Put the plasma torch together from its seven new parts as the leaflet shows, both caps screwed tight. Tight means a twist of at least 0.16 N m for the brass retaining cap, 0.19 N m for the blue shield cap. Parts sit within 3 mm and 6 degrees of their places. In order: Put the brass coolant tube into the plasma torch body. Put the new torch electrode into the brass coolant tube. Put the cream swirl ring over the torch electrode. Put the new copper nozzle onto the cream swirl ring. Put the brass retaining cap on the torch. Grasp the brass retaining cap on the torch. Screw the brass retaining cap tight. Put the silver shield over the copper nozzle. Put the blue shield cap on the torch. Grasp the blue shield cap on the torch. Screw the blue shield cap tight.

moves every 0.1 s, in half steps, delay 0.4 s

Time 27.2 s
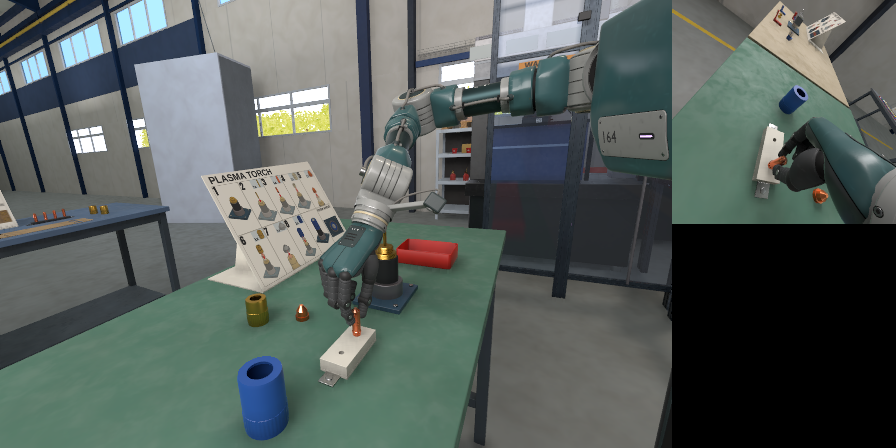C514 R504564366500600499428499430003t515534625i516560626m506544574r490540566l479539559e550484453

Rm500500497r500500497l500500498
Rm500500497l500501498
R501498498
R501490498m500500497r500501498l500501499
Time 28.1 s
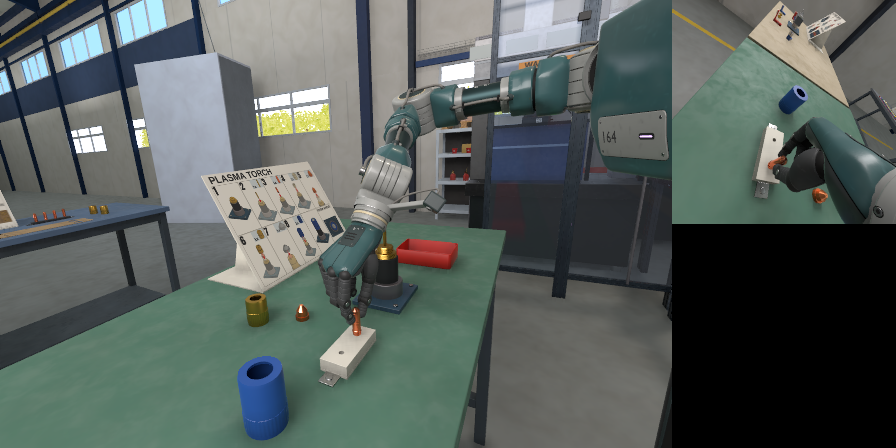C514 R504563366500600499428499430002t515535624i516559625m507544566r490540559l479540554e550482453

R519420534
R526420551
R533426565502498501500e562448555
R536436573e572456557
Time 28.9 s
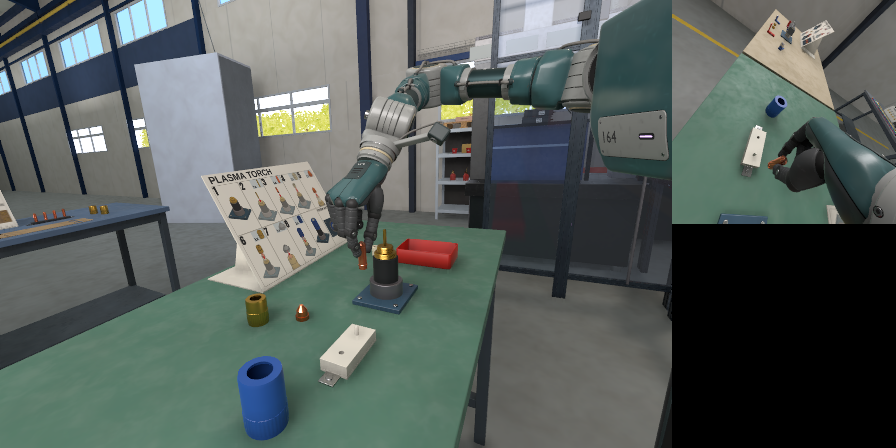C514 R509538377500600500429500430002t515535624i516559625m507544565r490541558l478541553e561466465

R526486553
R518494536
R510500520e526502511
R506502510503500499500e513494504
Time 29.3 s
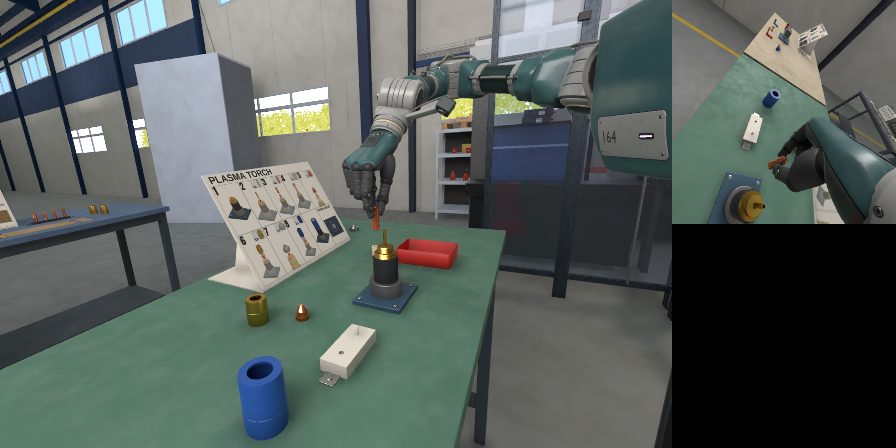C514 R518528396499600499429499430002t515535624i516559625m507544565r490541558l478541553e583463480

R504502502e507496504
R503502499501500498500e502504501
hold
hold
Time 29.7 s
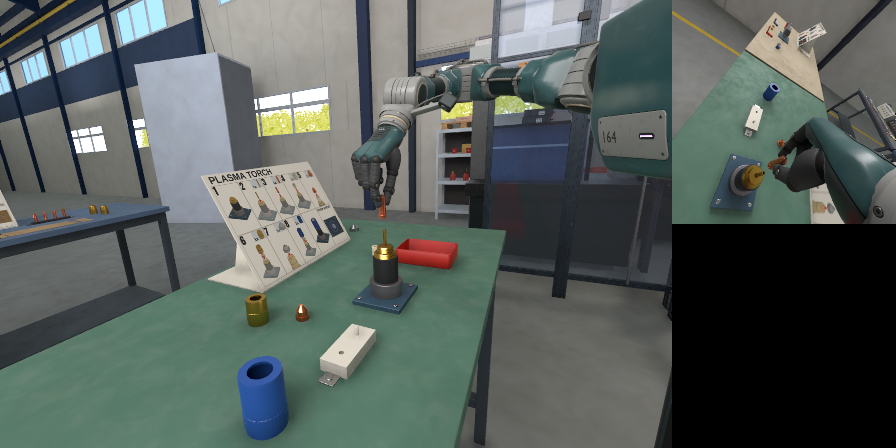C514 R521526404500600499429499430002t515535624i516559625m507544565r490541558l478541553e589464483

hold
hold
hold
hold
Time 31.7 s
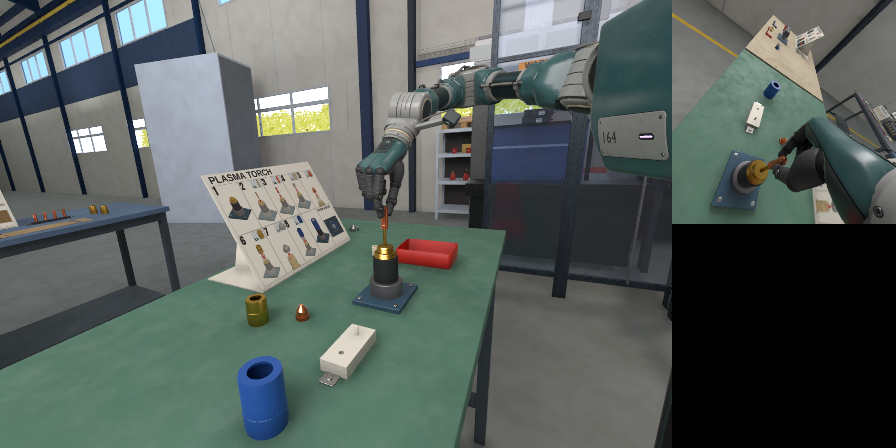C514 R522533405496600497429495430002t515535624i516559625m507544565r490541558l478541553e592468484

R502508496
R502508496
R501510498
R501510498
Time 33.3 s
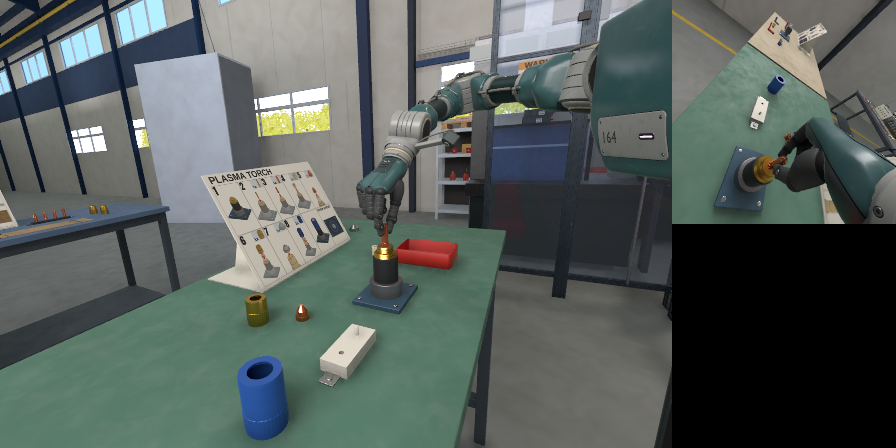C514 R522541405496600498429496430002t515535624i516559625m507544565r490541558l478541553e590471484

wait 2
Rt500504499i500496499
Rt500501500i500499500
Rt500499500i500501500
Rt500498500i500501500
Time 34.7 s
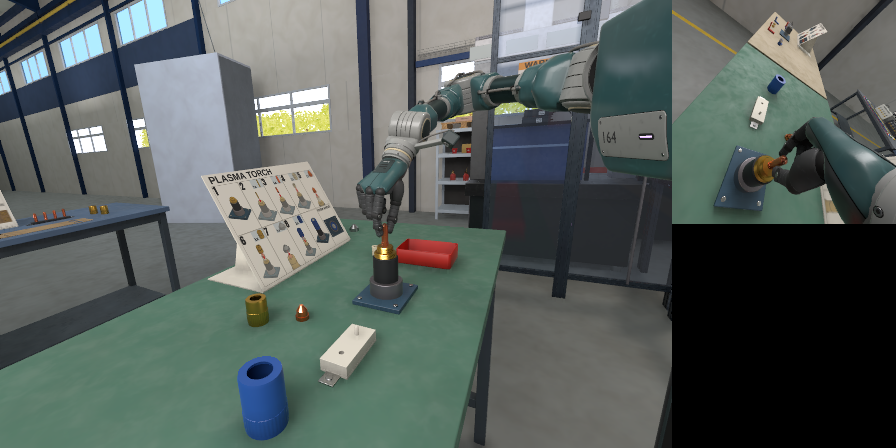C514 R522541405496600498429496430009t515530624i515563625m507544566r490541558l478541553e590471484

R502494496m500500502r500500502l500500502
R504484497m500500502r500500502l500500502
R504474497r500501501
R502466496m500499501r500501502l501499502
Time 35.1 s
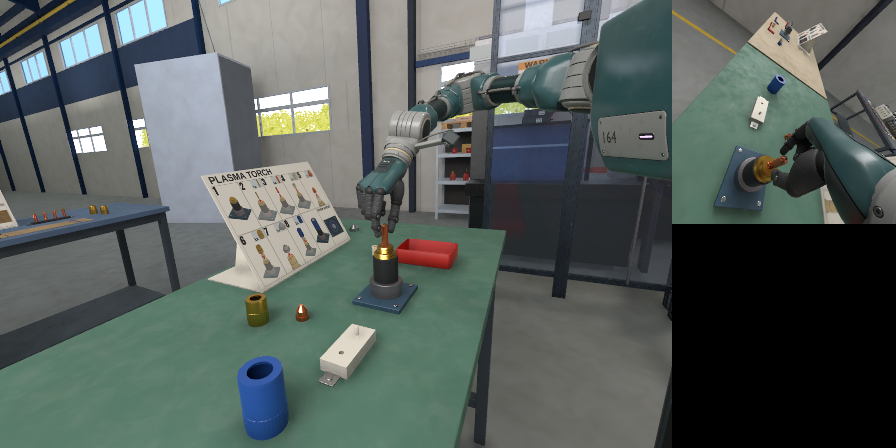C514 R522541405496600498429496430014t515527624i515567626m506544571r490539563l478540557e590471484

R502464496m500499501r500501501l501499501
R501472498
R501482498
hold
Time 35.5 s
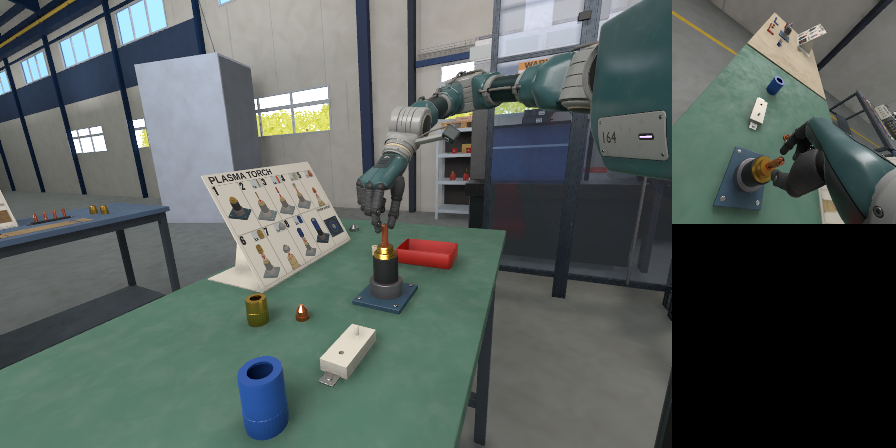C514 R522538405496600497429496430014t515527624i515567626m506544573r490539565l478540559e592470484

hold
R502500496
hold
Rt500499500i500501500
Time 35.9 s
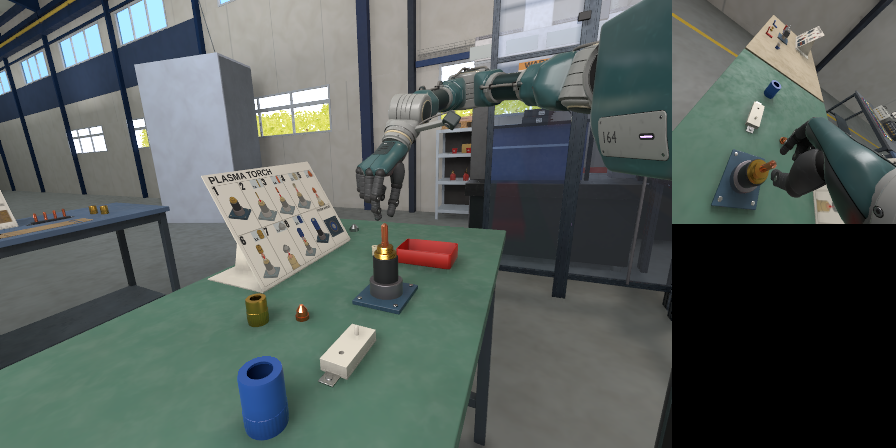C514 R522533405496600498429496430014t515527624i515567626m506543574r490540566l479539560e592469485

Rt500493501i500509501m499501507
Rt500480502i501520502m499506527
Rt500469500i504529500m498532546
Rt500470498i504528497m501553541
Rt500479497i505518497m503551524
Rm500532506
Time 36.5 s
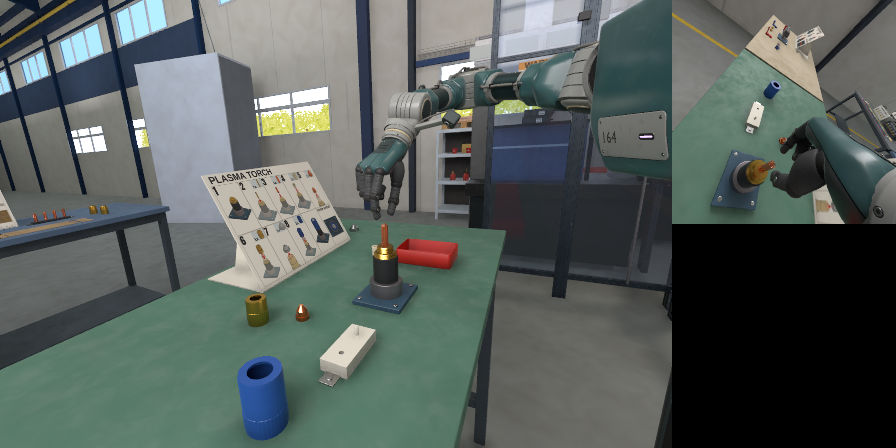C514 R522532405496600497429496430026t515519625i516577627m505543584r490540566l479539560e592469485

Ri503503500m500516500
hold
Ri501500500m500504499
R502494501t500509502i501496501m500496500
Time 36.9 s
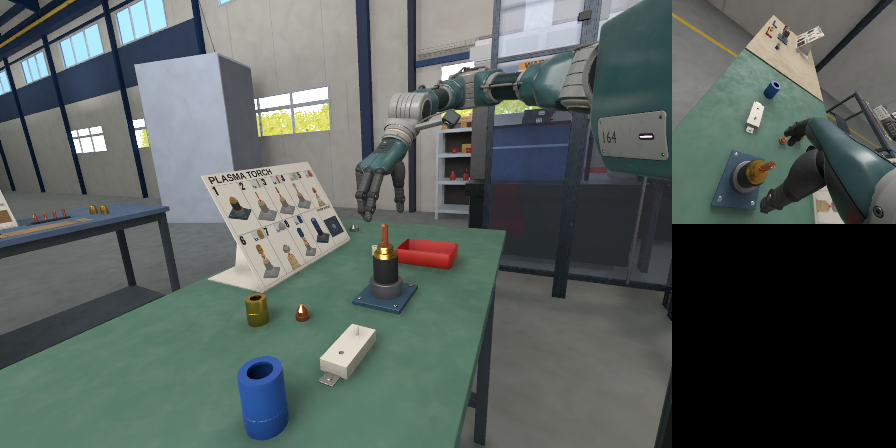C514 R522532405496600497429496430096t515490624i521605624m507595626r490540566l479539560e592469485

R502480514500498500500t500515502i500490501m500490500
R503476535501496498500t500515501i500489500m500489500
R504488564501496498500t500511500m500489500
R504506587503496499500t500509500i500493499m500489500
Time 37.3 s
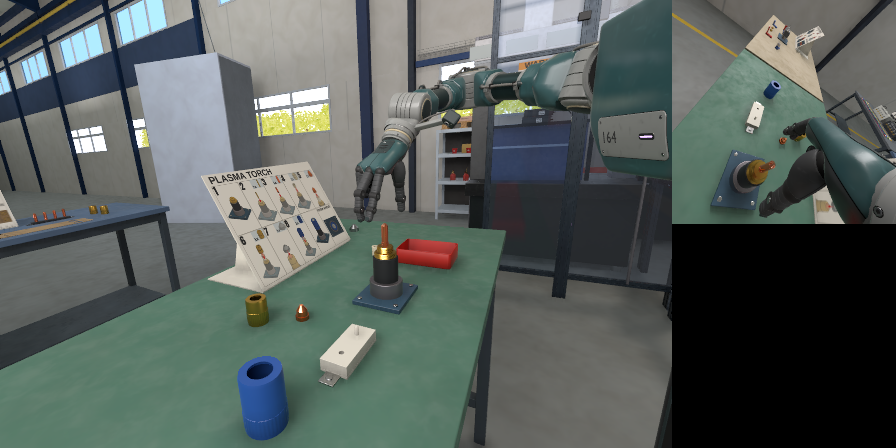C514 R522532405496600497429496430096t515488623i523604625m506606626r490540566l479539560e592469485

R503520599503496499500t500511500i500489500m500489500
R502532601501494498500t500512500i500488500m500488500e549520509
R503540599501494498500t500509500i500488500m500488500e539518506
R504544597503494499500t500501500i500499500m500498500e536518504
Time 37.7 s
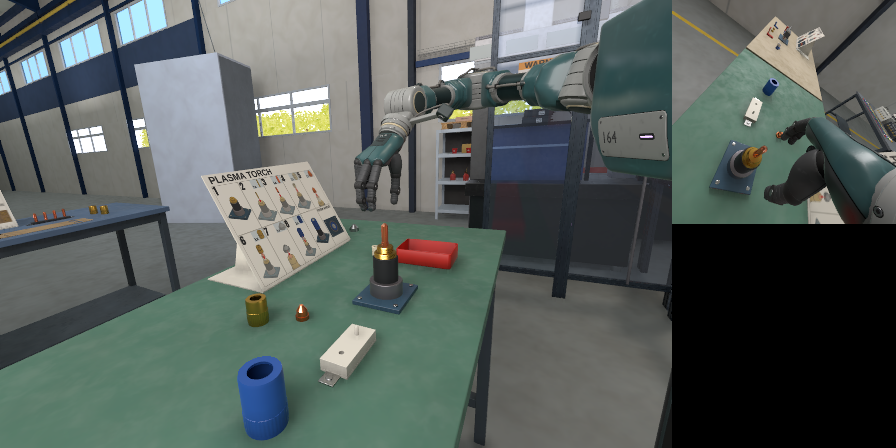C514 R522530419497600498431496428070t515506625i523591625m506591626r490540566l479539560e603471488

R504550596503496499500t501513497i500493499m500493498r500500498l500500498e521516502
R504554593501496498500t500501500i500496500m500497500r500501500l500499500
R503562589501496498500t500508499i500494500m500493499l500500499
R502566579503496499500t500496501i500500501m500500501r500500501l500500501
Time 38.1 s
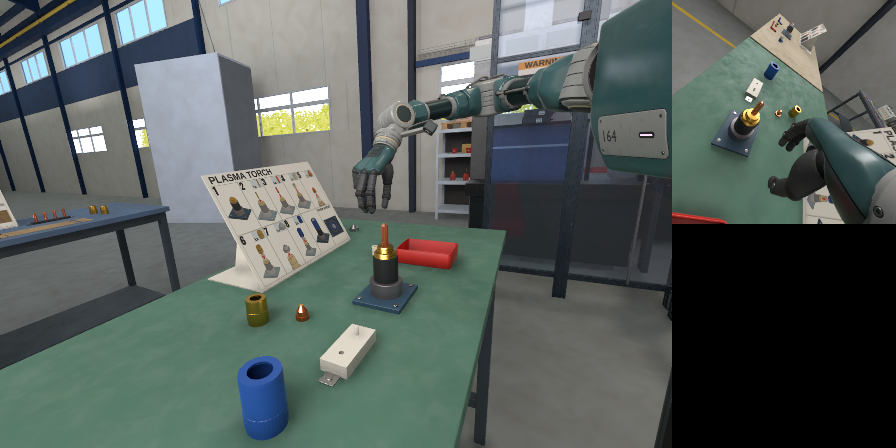C514 R523538441498600498434498425045t515517625i523578625m506578626r490540566l479539560e612475489

R501564561503496499500
R502558541503496499500i500501500m500501500
R502546523
R502532510
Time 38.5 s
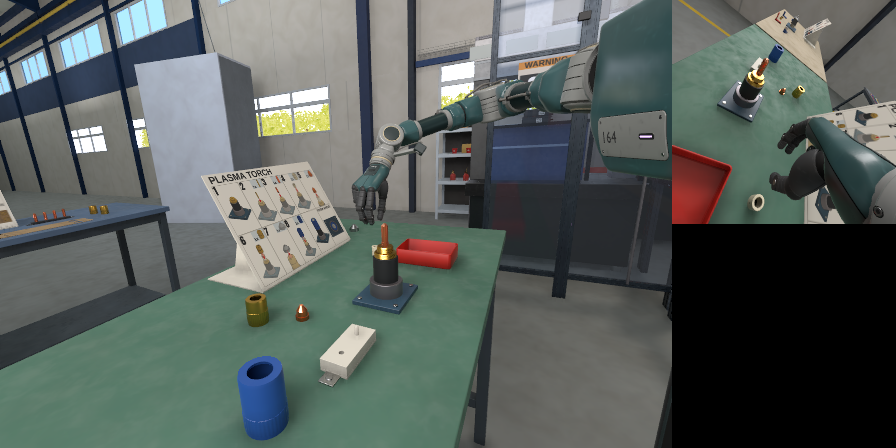C514 R523551461499600499436499423035t515523624i523573625m506573625r490541566l479539559e613478489

R502518501
R503508499
hold
hold
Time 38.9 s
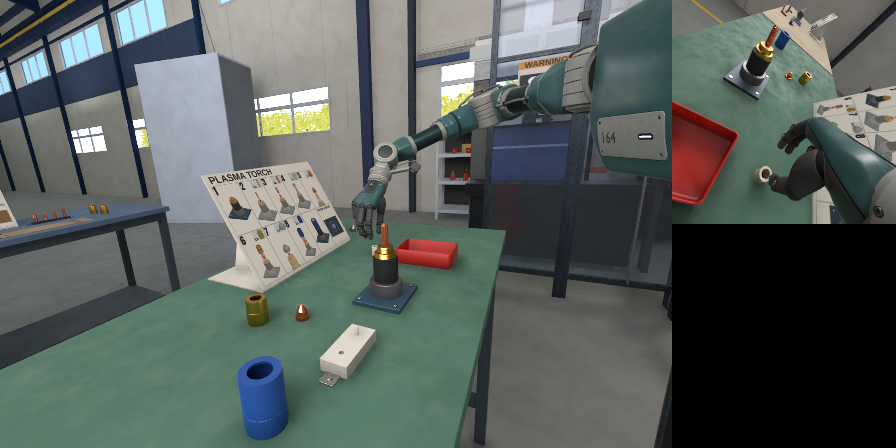C514 R523562467500600500438500422039t515520625i523574626m506574625r490540566l479539559e610481489

hold
hold
hold
R502496496
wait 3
R504508500
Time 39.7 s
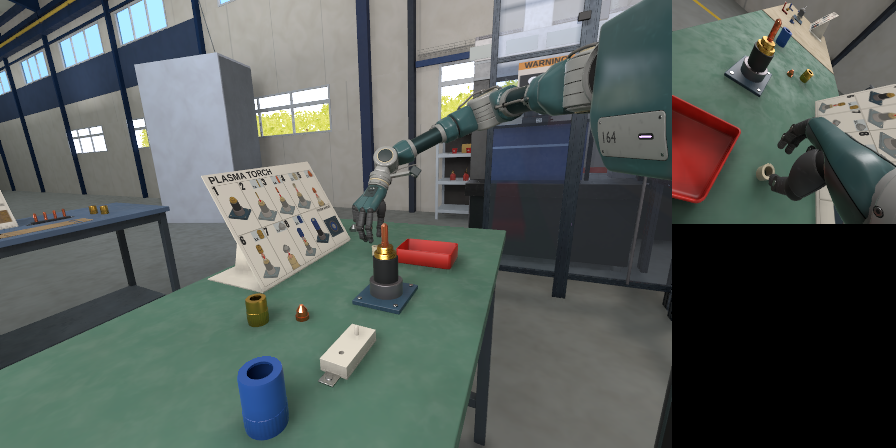C514 R523563468500600500437500422039t515520625i523574626m506574625r490540566l479539559e610482489

R507518504
R510526507
R510530507
R509528504e489504499
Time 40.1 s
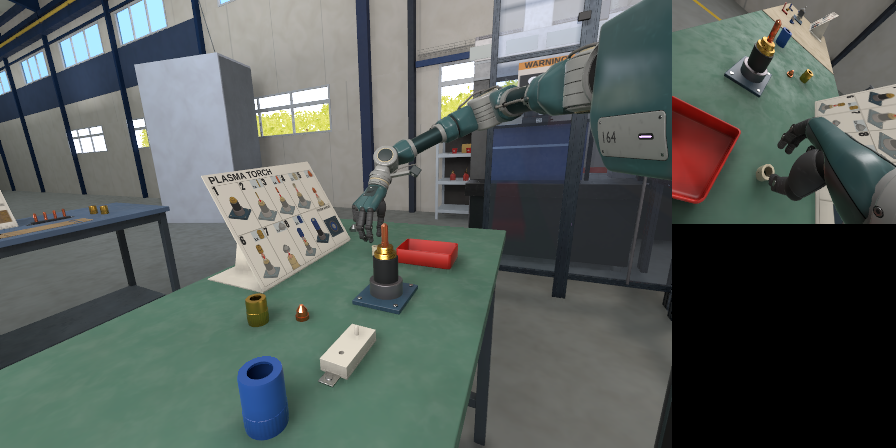C514 R523563468500600500437500422039t515520625i523574626m506574625r490540566l479539559e610482489

R504522500500498500500
R502514496
R502508496
hold
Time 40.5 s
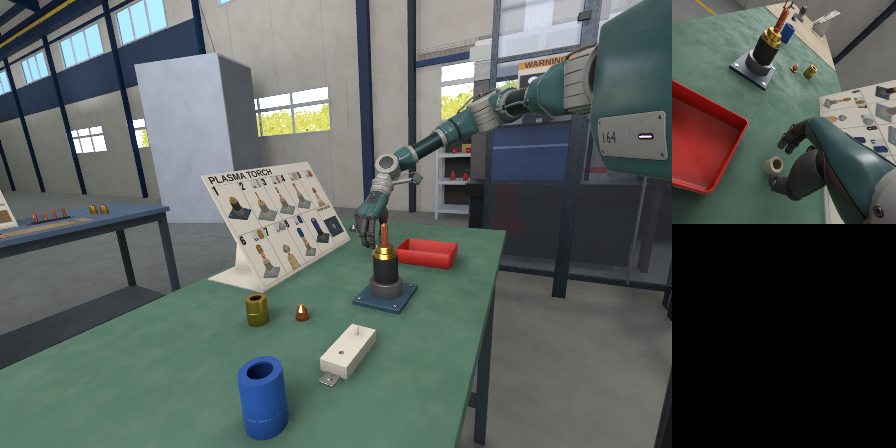C514 R525569470500600500437500422039t515520625i523574626m506574625r490540566l479539559e610483489

hold
Rt500504500i500497500m500498500
Rt500509500i500491500m500492500
Rt500513500i500488500m500489500
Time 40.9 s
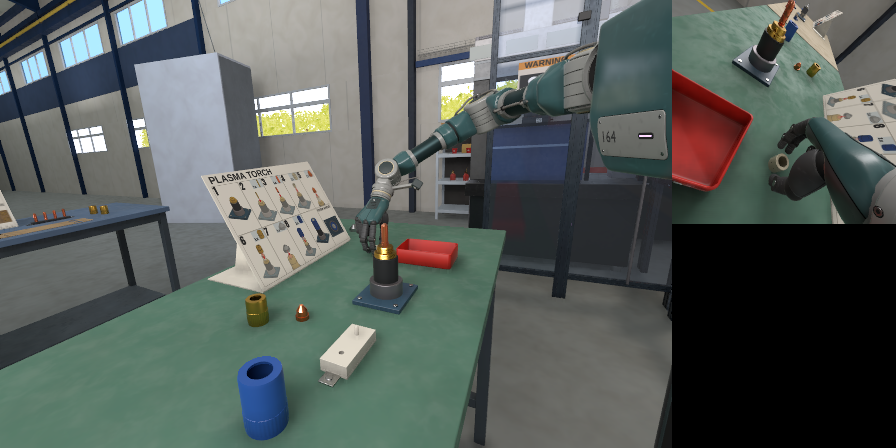C514 R525572470500600500438500422039t515520625i523574626m506574625r490540566l479539559e608483489

Rt500505500i500494500m500495500
Rt500505498i500497499m500498499r500500499l500500499
Rt500509497i499496498m500497498r500500497l500500498
Rt501514496i499494498m500494498l501500497
Rt501512497r500500497
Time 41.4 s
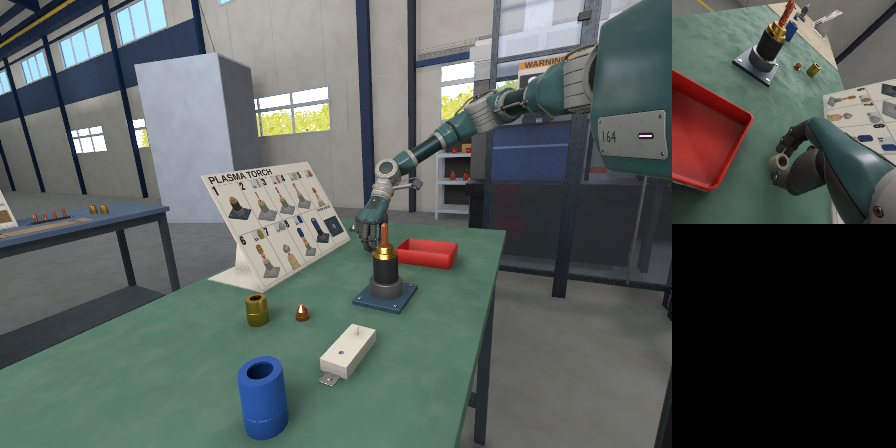C514 R525572470500600500438500422021t515529625i524565626m506565625r490540566l479539559e608483489

Rr500500497l501501497
Ri499493498m500494498r500500497
Rr500500497l500500498
Rr500500497l500500498
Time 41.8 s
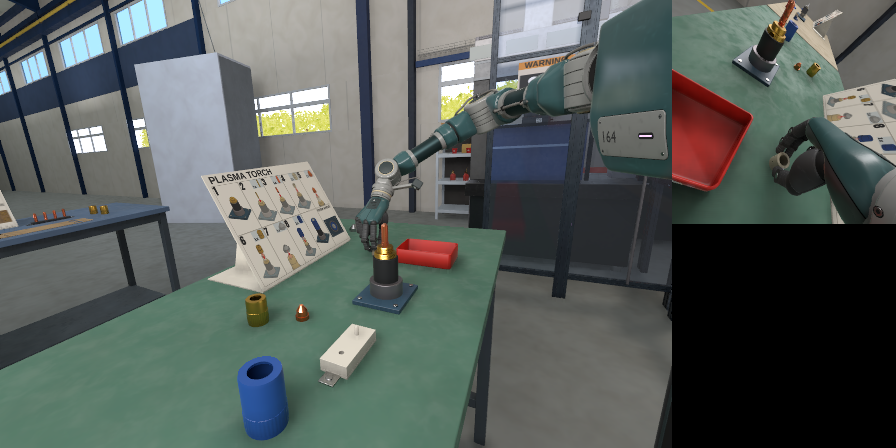C514 R525572470500600500438500422018t515532624i523564625m506565625r490540563l479539557e608483489

R502488496
R502476496r500501498l500501498
R501458494
R501440489
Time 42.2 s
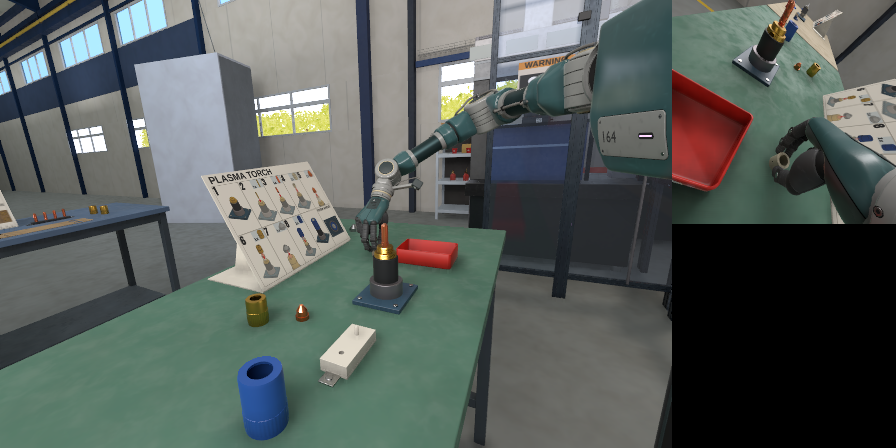C514 R525572470500600500438500422018t515531624i523563625m506565625r490540560l479540554e608483489

R500420478i499494499r499501499l500501499
R500408464500502500500
R499410448
R498416437r500501499
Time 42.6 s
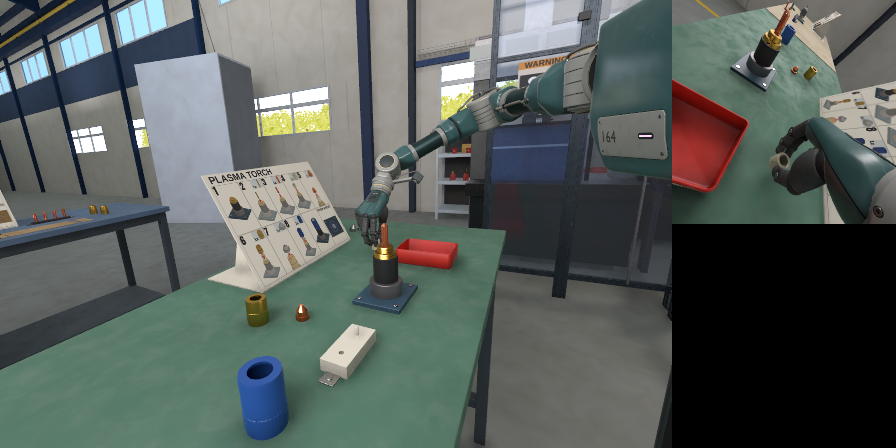C514 R525566469500600500438500422018t515531624i523563625m506565625r491541558l479541552e610482489

R497428425501500498500e496482498
R497436416e487482498
R497446410500502500500e481484497
R497452405e475482497
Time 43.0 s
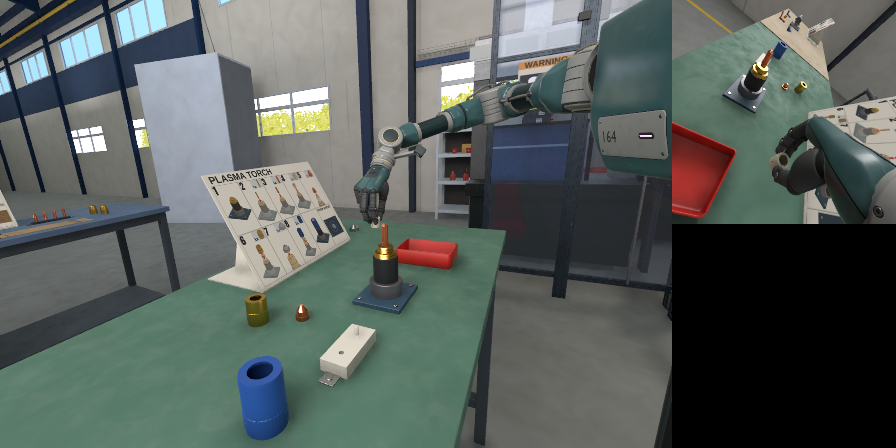C514 R525545459500600500437500422018t515531624i523563625m506565625r490542557l478541551e615478490

R496460403
R496466398
R495474395
R496480398500502500500
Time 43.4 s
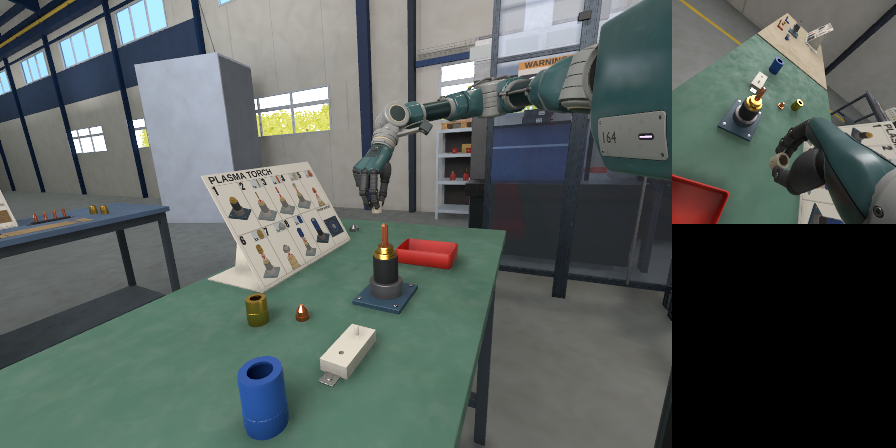C514 R524534443500600500437500423018t515531624i523563625m506565625r490542556l478541551e613475489

R496488409e444472484
R498492421
R499498442
R501502458
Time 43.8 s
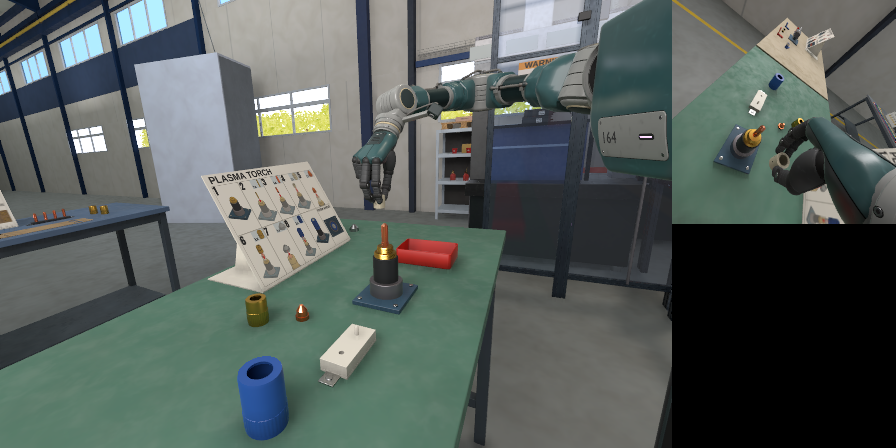C514 R523528421500600500437500423018t515531624i523563625m506565625r490542556l478541551e604471488

R501504476
R501504489
R503502495
hold
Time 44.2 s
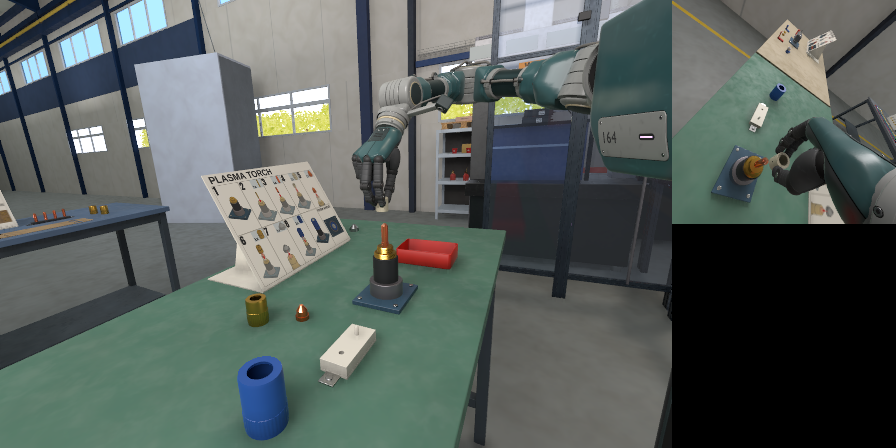C514 R522527407500600500436501423018t515531624i523563625m506565625r490542556l478541551e592466484

hold
hold
hold
hold
hold
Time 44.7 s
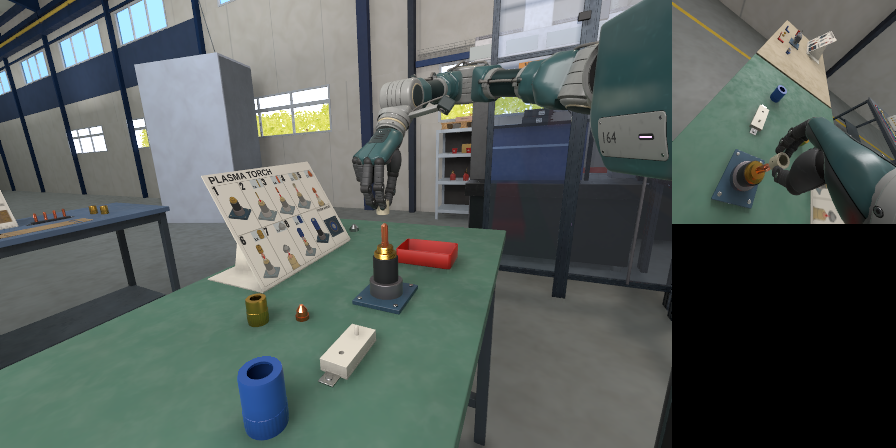C514 R522527405500600500436500423018t515531624i523563625m506565625r490542556l478541551e590465483

R503510499
R506522501
R507536499
R505544498499502502500
R502548496
R502546496500500500500
R502538496e492510498
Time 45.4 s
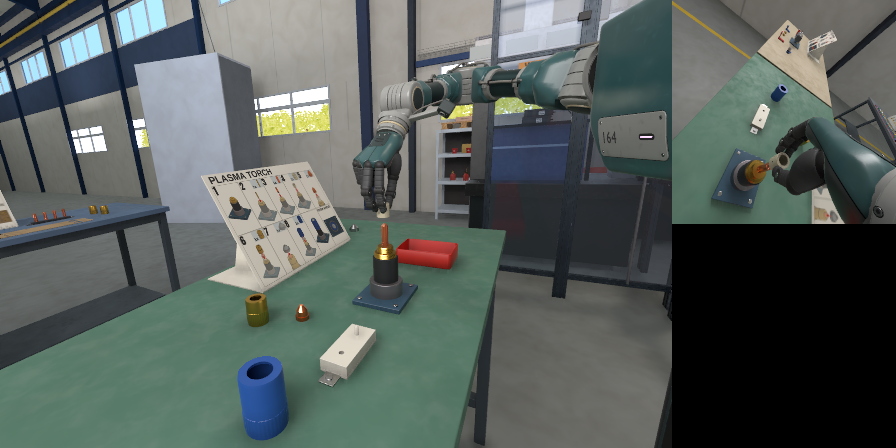C514 R522530405500600500436500423018t515531624i523563625m506565625r490542556l478541551e590466483

R502528496t502511497i499494498m500494498r500501499e497506501
R501516498e498506499
R501510498e498504499
R501504498
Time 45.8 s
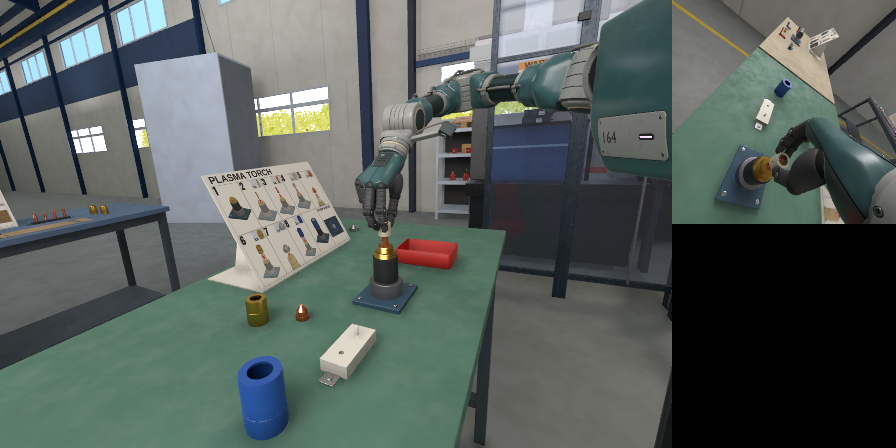C514 R523541405500600500436500424018t515531624i523563625m506565625r490542556l478541551e588471483

hold
hold
Rt501506499i500497499m500497499
Rt500499500i500499500m500499500
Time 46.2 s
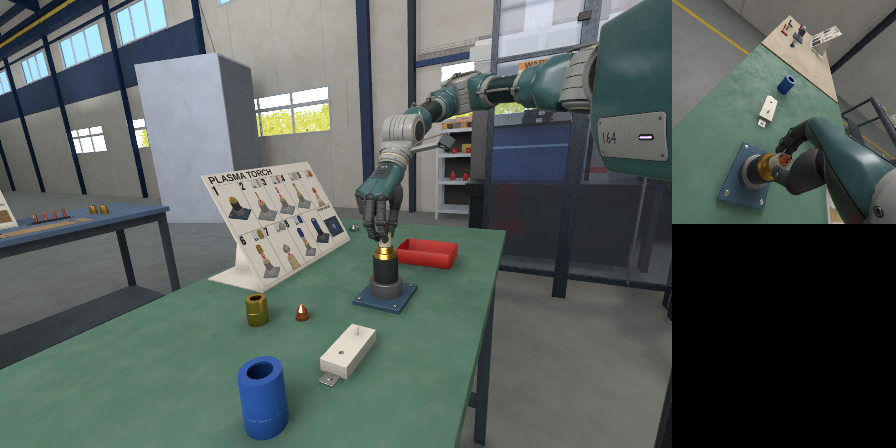C514 R522544405500600500436500423018t516531624i523563625m506564625r490543556l478541551e588471483

Ri500501500m500501500
Rt500499500i500502500m500502500
Rt500498500i500503500m500503500
Rt500497500i500503500m500503500
Rt500491500i500508500m500508500r500498504l500499501
Rm500506500l501498505
Ri500506500r500498507l500499504
Rl500499503
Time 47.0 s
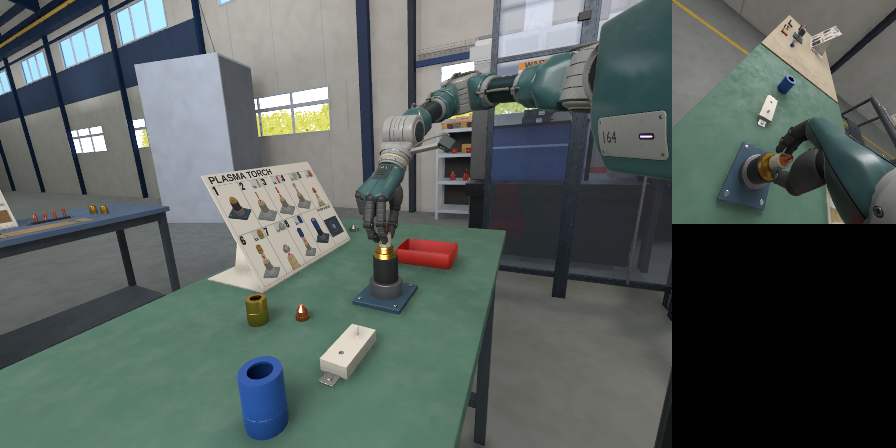C514 R523545405500600500436500423022t515529624i524565625m506567625r490543556l478541551e588471483

Rr500499504l500500502
Rr500500502
R502494496m500501500r500500502l500500502
R502486496r500500502
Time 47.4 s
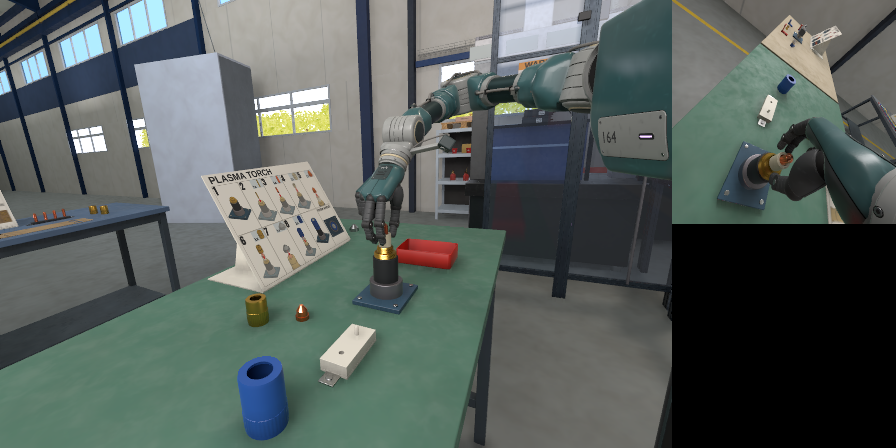C514 R523545405500600500436500424037t515521624i524573625m506573625r490541560l479540555e588471483

R502476496l500500502
R502468496
R504462497t500501500l501500502
R504458497t500508499i500496500m500497500r500500499l501500500
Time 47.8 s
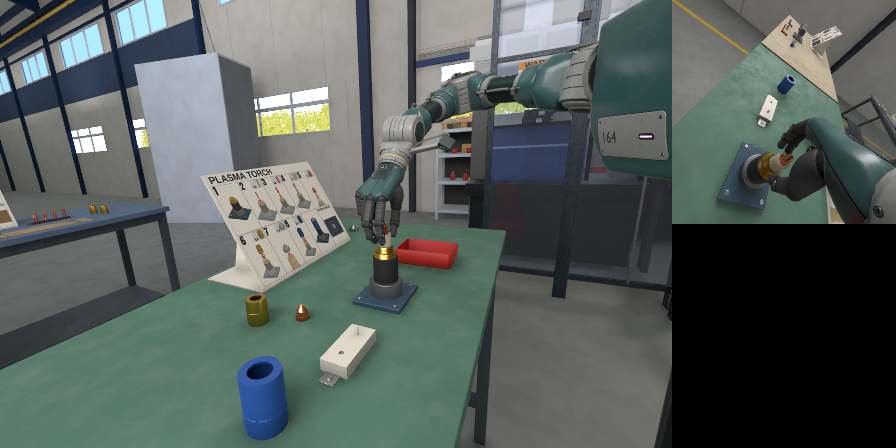C514 R523544405500600500436500423039t515520624i524574625m506574625r490540564l478540557e588471483

R492456494t500501500i500498500m500499500r500500501l501499501
R472462484t500505500i500497500m500497500r499500500l500499500
R449478473500498500500t501514497i499493498m500493498r500501498l500500498e450482475
R428504465t500501500i500499500m500499500r500501500l500501500e430490466
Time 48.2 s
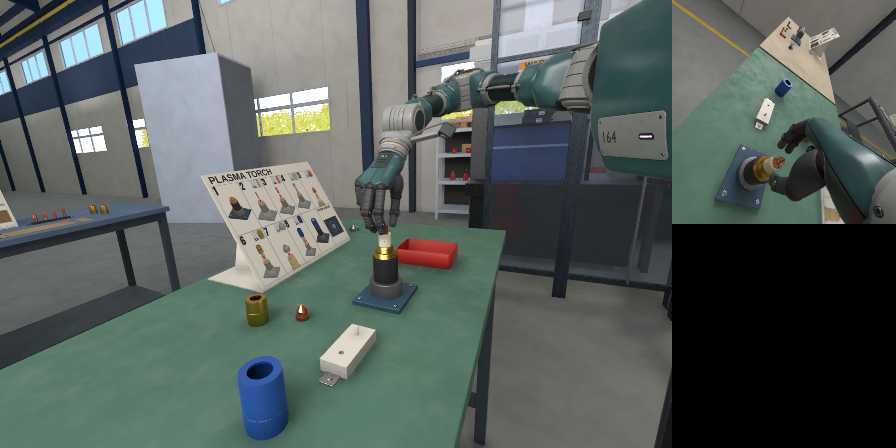C514 R523538405500600500436500424039t515520624i524574625m506574625r490540566l478540559e589469484

R416526461500498500500t499495501i500502501m500501501r500500501l500500501e420506459
R417540460500498500500t499490502e420520454
R423548462i500502500e427526453
R426554464499498502500e431536451
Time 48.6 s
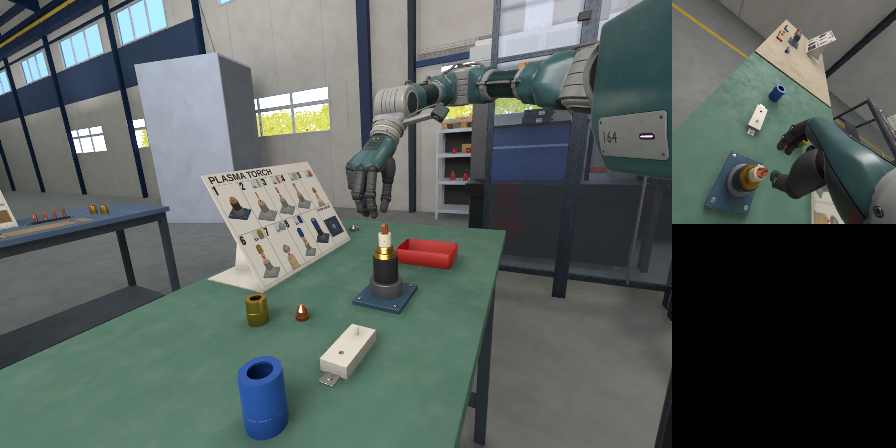C514 R517530403500600500436500423028t516527624i523569625m506570624r490540565l479539559e584466481

R430562466e439544452
R434568467499498502500e444548450
R444570473
R457566479
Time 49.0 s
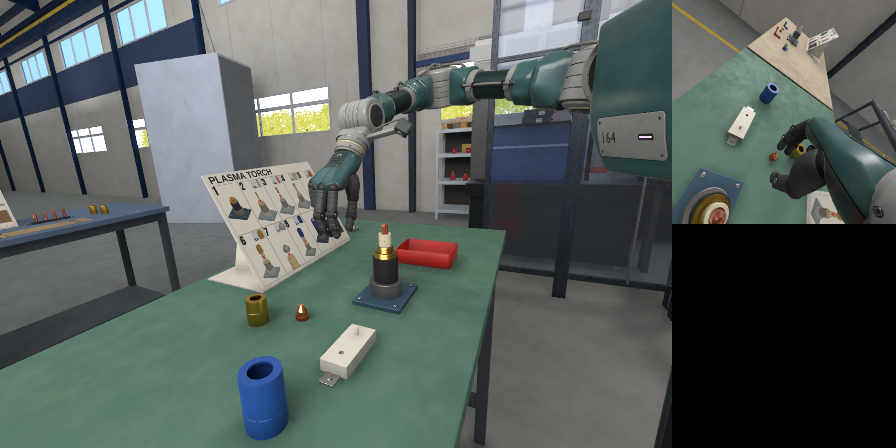C514 R499538395501600500437500422034t515523624i523571626m506571625r490540566l478539560e567468471

R474556485
R487542491
R495528496
R499516497
